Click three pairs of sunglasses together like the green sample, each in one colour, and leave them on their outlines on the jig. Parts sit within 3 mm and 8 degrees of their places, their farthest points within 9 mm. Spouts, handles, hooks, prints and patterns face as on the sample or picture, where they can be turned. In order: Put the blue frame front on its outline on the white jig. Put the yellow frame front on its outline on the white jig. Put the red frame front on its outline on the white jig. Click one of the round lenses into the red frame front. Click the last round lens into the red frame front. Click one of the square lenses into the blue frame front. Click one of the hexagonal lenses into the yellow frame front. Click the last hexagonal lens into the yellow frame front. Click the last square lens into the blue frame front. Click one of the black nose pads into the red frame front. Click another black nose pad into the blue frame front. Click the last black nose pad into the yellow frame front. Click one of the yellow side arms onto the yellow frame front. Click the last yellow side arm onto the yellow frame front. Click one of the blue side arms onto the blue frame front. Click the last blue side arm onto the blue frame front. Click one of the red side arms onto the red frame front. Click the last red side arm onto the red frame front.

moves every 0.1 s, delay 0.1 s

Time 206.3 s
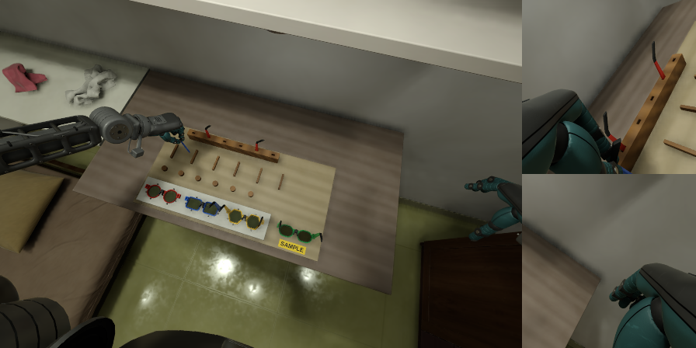C569 R618619277500600500530499596096t515488623i521606624m504606625r487607622e626563163 L431661341504600506418506443000t515463625i517448626m507456565r490459558e358570265 E517569

L501502449499533500500t502490497i500502498r500499499
L502505446499535501500
L502508446499536501500
L501510449499534501500
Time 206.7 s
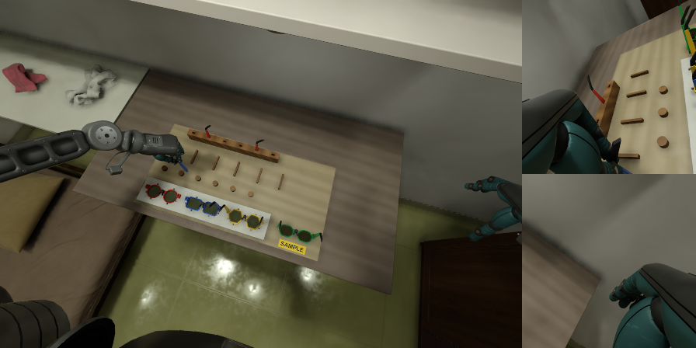C569 R618619277500600500530499596096t515488623i521606624m504606625r487607622e626563163 L431662323505600503403506478000t515463625i517448626m507456565r490458557e356570259 E517569

L500511458499529501500
L500511470499521501500
L501507484499512501500
hold
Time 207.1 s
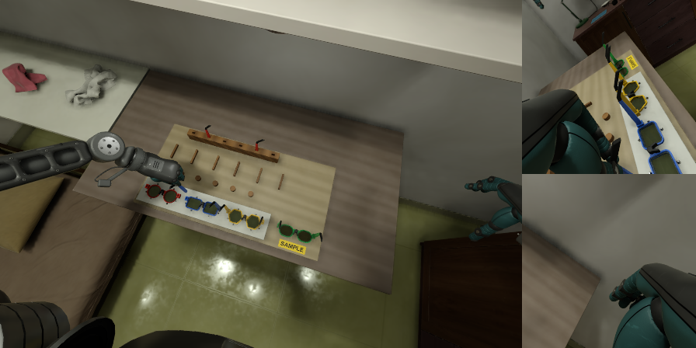C569 R618619277500600500530499596096t515488623i521606624m504606625r487607622e626563163 L432666305505600500402505520000t515463625i517448626m507456565r490458557e356571259 E517569

hold
hold
L499501500
L499502499
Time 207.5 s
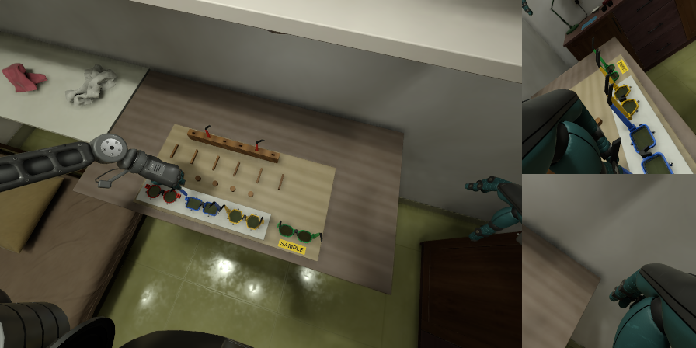C569 R618619277500600500530499596096t515488623i521606624m504606625r487607622e626563163 L432666305505600500402505521000t515463625i517448626m507456565r490458557e356571259 E517569

L498504497
L497505497
L497505497
L498504498
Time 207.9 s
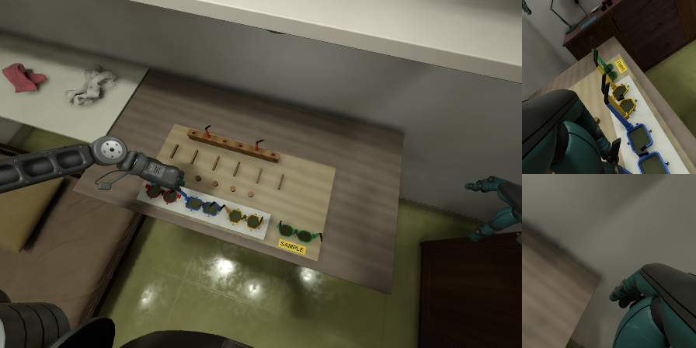C569 R618619277500600500530499596096t515488623i521606624m504606625r487607622e626563163 L431668304505600500402505521000t515463625i517448626m507456565r490458557e356571258 E517569

L499504498
L499504499
L499504499
L499504499
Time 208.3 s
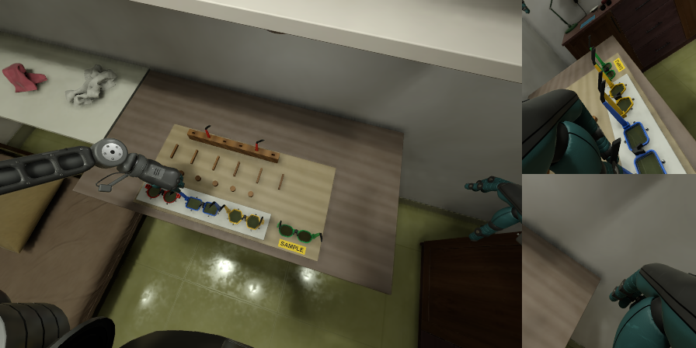C569 R618619277500600500530499596096t515488623i521606624m504606625r487607622e626563163 L430670303505600500402505521000t515463625i517448626m507456565r490458557e356571259 E517569

L500505499
L500505500
L500504501
L500504501
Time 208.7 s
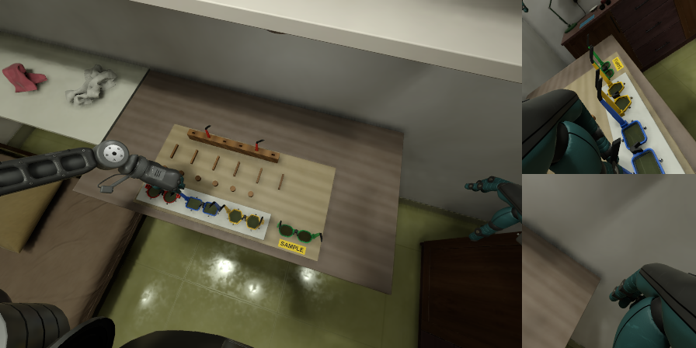C569 R618619277500600500530499596096t515488623i521606624m504606625r487607622e626563163 L430671303505600500402505521000t515463625i517448626m507456565r490458557e356571259 E517569

L500504500
L500504499
hold
hold
hold
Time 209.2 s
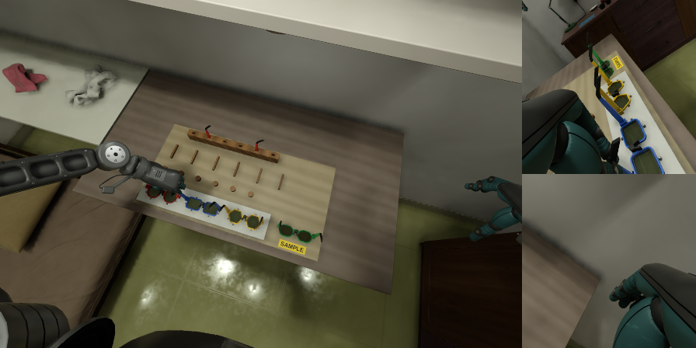C569 R618619277500600501530499596096t515488623i521606624m504606625r487607622e626563163 L430672303505600500402505521000t515463625i517448626m507456565r490458557e356572260 E517569

L500502500t502492498i500502499
Lt501497499i500501500
Lt500501500i500499500
Lt500503500i500497501
Lt500505500i499495501
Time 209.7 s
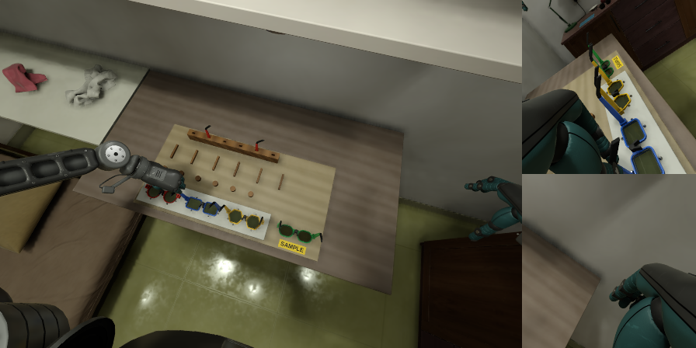C569 R618619277500600500530499596096t515488623i521606624m504606625r487607622e626563163 L430673303505600500402505521000t515465625i517448626m507456565r490458557e356572260 E517569

Lt500510499i497481501m500501504r500501504
Lt500506499i498488499m500500506r500502506
Lt500500499i499494499m500500503r500502506
Lt500497500i500501499m500500502r500501505
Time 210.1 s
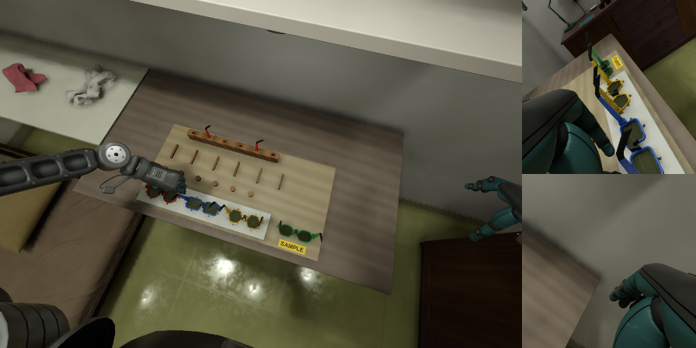C569 R618619277500600500530499596096t515488623i521606624m504606625r487607622e626563163 L430673303505600500402505521012t515473624i515435626m507456570r490459562e356572260 E517569

Lm500500502
L500498500
L500490500t500499500m499500502
L500481500m499500502
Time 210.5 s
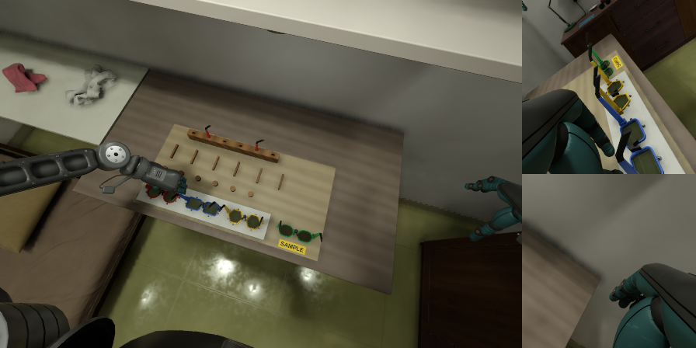C569 R618619277500600501530499596096t515488623i521606624m504606625r487607622e626563163 L430672303505600500402505521008t515470624i515436626m507456572r490460566e356571260 E517569

L500476500500498501500m500500502
L500477499500496501500m500500502
L499481498500493502500
L497487496500491503500
